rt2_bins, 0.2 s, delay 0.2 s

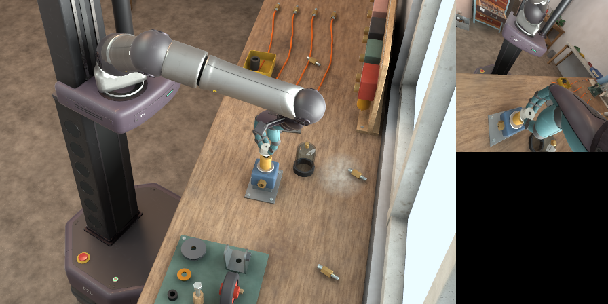R 530 14 143, 0 0 -100, -91 41 -1, 16, tips 15 31 124, 24 63 126, 6 61 124, -10 43 56, -22 41 51. Base. Camera 1037 -911 1179, -39 58 -71, 82 57 1

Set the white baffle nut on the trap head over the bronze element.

0 128 128 125 128 128 128 251 127 124 130 128 130 129 128 130 129 128 128 128 128 128 128 128 128 128
